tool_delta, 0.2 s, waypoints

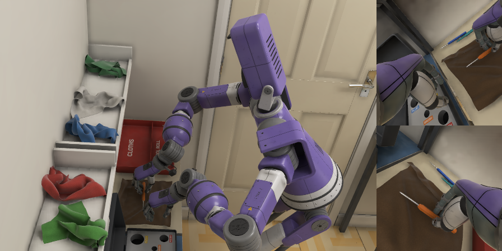R -61 1267 1264, 0 100 0, -100 0 -9, 7, tips 15 34 124, 22 56 125, 4 56 125, -13 52 121. L 7 1198 1083, 0 100 0, 100 0 -6, 30, tips 16 -24 125, 21 -69 125, 4 -69 125, -13 -70 122. Base. Camera 1305, 6 59 80, 100 -9 0

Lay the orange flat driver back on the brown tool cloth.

R504490514500500500493t501513496i499492497m500497499r500499500 L486514494500500500499t500500500i501500500m500500500r500500500 B500501500
